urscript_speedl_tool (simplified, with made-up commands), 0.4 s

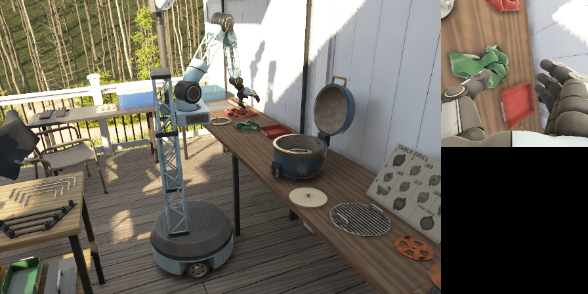R 210 668 2509, 42 76 51, 85 -52 9, 97, tips 0 -61 176, 30 59 178, 0 59 178, -30 59 178. Base. Camera 894, -2 38 92, 100 5 0

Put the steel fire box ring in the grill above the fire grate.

speedl(in_tool([0.205, -0.159, 0.083, 0.41, -0.06, 0.25]), a=5)
rq_move(91)
set_thumb([0.000, 0.000, 0.000])
set_index([0.000, 0.000, 0.000])
set_middle([0.000, 0.000, 0.000])
set_ring([0.000, 0.000, 0.000])
set_base([0.000, 0.000, 0.000])
